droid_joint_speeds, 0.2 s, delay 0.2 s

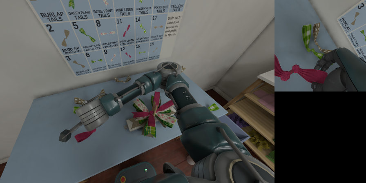R joints 83 16 -92 128 43 -97 81, 401 88 962, 10 -15 -98, 91 41 3, 24, tips 15 25 124, 25 63 126, 6 65 125, -10 43 56, -22 42 51. Torso joints 689. Base. Head -17 49. Camera 128 -25 1407, 63 -19 -75, -30 -96 0

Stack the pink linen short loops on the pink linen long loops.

[0.16, 0.94, 0.17, 0.16, 0.74, 1.10, -1.67, 0.90, 0.000, 0.000, 0.000, 0.000, 0.000, 0.000, 0.000, 0.000, 0.000, 0.000, 0.000, 0.000, 0.000, 0.000, 0.000, 0.000, 0.000, 0.000, 0.00, 0.00, 0.00]
